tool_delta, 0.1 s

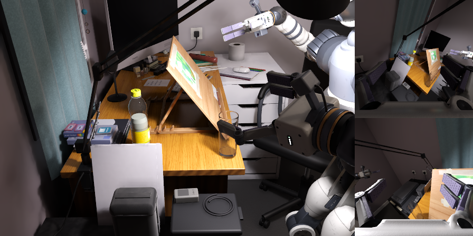R 187 226 1059, -76 7 -65, -59 36 72, 120. L 109 230 495, -58 8 81, 75 -33 57, 120. Camera 608, -2 46 89, 100 5 0

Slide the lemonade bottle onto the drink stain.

R500500500500500500501 L481498535498496508495
